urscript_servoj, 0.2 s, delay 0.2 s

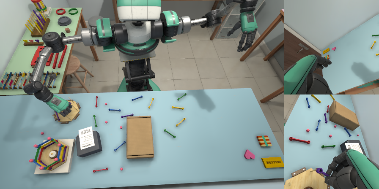R joints 101 95 -87 90 115 -79 -61, 422 -506 116, -9 -12 -99, 58 80 -15, 0, tips 15 35 125, 22 47 120, 4 49 122, -12 52 120, -28 66 109. L joints 111 93 -45 105 96 -106 13, 359 458 400, 1 0 -100, -100 0 -1, 96, tips 15 12 123, 21 -106 124, 4 -106 125, -13 -107 122, -28 -104 102. Torso joints 193. Base. Camera 847 -149 912, -47 11 -88, 21 98 1
servoj([1.7682, 1.6597, -1.5249, 1.5665, 1.9991, -1.3759, -1.0684]) # right
rq_move(255) # right
set_thumb([0.015, 0.035, 0.125]) # right
set_index([0.022, 0.047, 0.120]) # right
set_middle([0.004, 0.049, 0.122]) # right
set_ring([-0.012, 0.052, 0.120]) # right
set_little([-0.028, 0.066, 0.109]) # right
servoj([1.9444, 1.6293, -0.7938, 1.8259, 1.6794, -1.8585, 0.2239]) # left
rq_move(0) # left
set_thumb([0.015, 0.012, 0.123]) # left
set_index([0.021, -0.106, 0.124]) # left
set_middle([0.004, -0.106, 0.125]) # left
set_ring([-0.013, -0.107, 0.122]) # left
set_little([-0.028, -0.104, 0.102]) # left
set_torso([0.193])
set_base([0.000, 0.000, 0.0000])

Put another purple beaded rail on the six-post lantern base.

servoj([1.7521, 1.6989, -1.5090, 1.7182, 1.8204, -1.2748, -0.8919]) # right
set_thumb([0.017, 0.047, 0.122]) # right
set_index([0.020, 0.041, 0.116]) # right
set_middle([0.004, 0.045, 0.120]) # right
servoj([1.9444, 1.6279, -0.7935, 1.8264, 1.6786, -1.8593, 0.2252]) # left
set_base([0.000, 0.000, 0.0002])
